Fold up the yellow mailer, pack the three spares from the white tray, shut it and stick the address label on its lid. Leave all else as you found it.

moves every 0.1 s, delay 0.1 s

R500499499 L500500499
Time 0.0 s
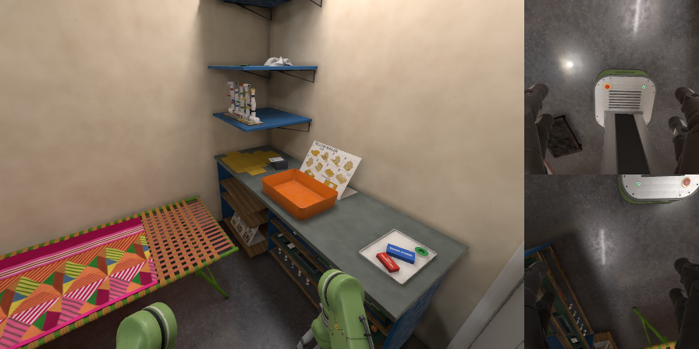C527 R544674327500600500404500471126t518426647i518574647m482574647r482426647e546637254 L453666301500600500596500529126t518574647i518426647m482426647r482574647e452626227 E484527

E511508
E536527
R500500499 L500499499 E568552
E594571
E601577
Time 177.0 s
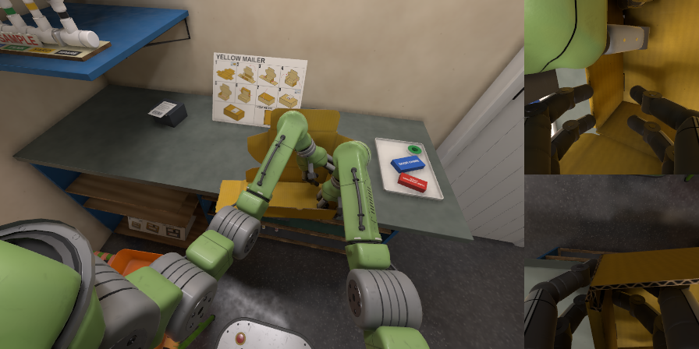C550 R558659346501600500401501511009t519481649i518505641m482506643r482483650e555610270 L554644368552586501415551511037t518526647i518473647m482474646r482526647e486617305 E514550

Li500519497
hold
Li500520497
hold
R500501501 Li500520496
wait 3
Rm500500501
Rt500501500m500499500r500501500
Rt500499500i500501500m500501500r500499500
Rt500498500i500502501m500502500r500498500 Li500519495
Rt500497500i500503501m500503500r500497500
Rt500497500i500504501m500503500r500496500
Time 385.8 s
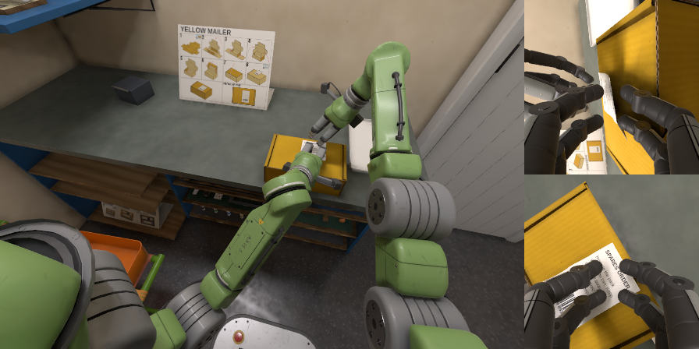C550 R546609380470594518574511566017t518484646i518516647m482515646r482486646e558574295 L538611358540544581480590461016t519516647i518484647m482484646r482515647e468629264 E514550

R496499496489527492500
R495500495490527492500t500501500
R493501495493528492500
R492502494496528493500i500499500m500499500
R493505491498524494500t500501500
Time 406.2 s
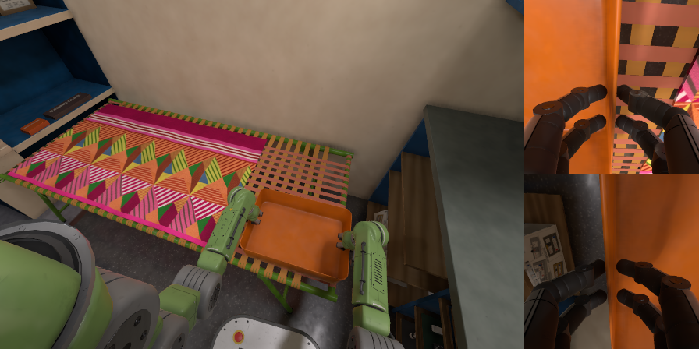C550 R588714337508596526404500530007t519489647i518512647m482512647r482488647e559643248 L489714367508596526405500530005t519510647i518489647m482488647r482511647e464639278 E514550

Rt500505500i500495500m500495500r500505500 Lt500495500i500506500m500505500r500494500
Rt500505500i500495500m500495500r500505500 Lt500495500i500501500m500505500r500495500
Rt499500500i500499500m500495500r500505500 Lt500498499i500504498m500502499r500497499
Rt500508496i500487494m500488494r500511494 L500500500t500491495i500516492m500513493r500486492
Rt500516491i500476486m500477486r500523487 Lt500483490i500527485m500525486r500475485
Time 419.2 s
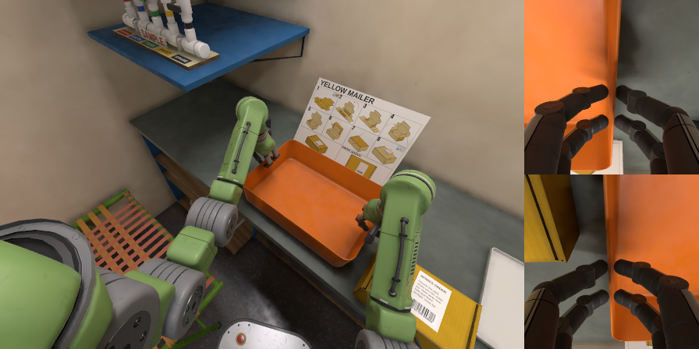C550 R583643323519596522424500564013t519485646i518514646m482513646r482486646e557623245 L504644391518596521424500565012t518514647i518486647m482486646r482514646e473612308 E514550

R495463496508486496500t500492500r500491500 L484467479503492498500t500509500r500509500
R495470498511481494500r500496500e498500487 L477474470506488496500
R496477499512478493500i500502500 L471482462508484495500
R496480499513477493500 L468486458509482495500
R496482499513479493500t500500501 L468487458509482495500
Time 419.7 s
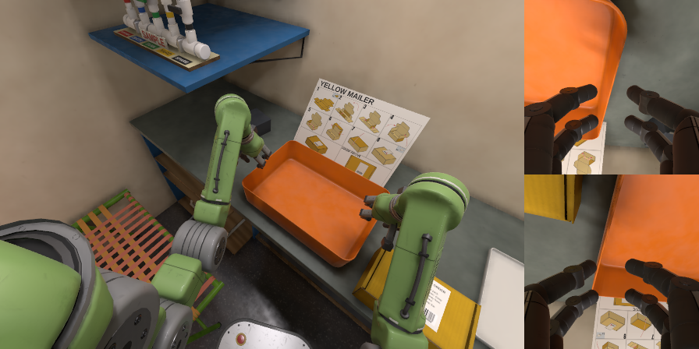C550 R580627324516587547406499534030t519477646i518522647m482522647r482477646e556625239 L492631375518591538411498545030t518523647i518477647m482478646r482523646e466619290 E514550

R498489499508487496500 L469487459508482495500
R500496500 L471488462508483496500
L482493476505489497500
L493498491501495499500
hold
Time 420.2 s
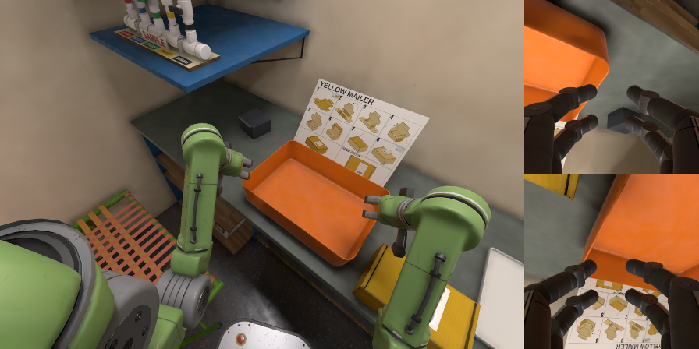C550 R580625324513583555403500523030t519477647i518523647m482522647r482477646e556627238 L481626361513584552403501523030t518523647i518477647m482478646r482523646e461625273 E514550

hold
hold
hold
hold
L500500498
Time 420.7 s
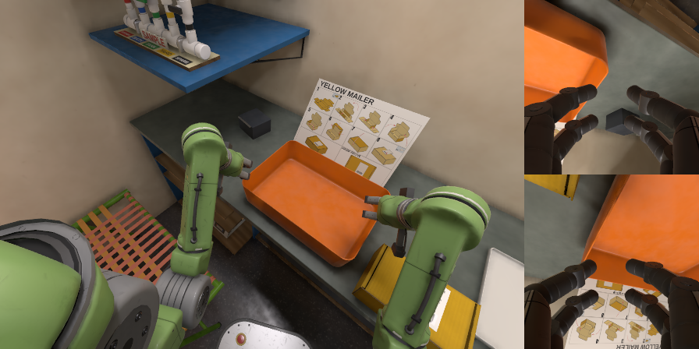C550 R580625324513583554403500523030t519477647i518523647m482522647r482477646e556627238 L481626361513585552403500523030t518523647i518477647m482478646r482523646e461625273 E514550

hold
hold
hold
hold
hold
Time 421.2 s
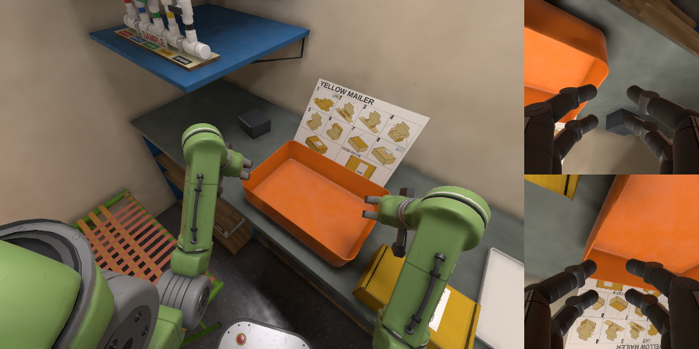C550 R580625324513583554403500523030t519477647i518523647m482522647r482477646e556627238 L481627361513585552403500523030t518523647i518477647m482478646r482523646e461625272 E514550

hold
hold
hold
hold
hold
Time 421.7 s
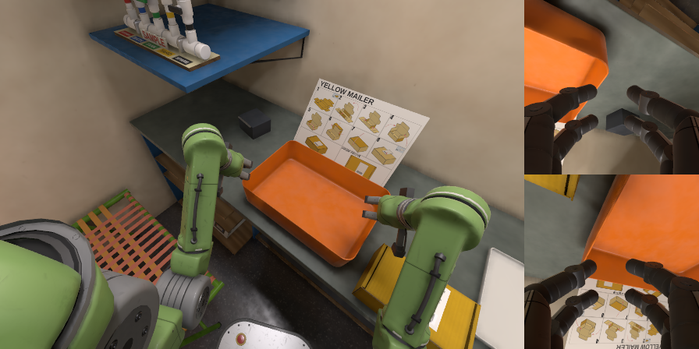C550 R580625324513583554403500523030t519477647i518523647m482522647r482477646e556627238 L481627361513585552403500523030t518523647i518477647m482478646r482523646e461625272 E514550

done
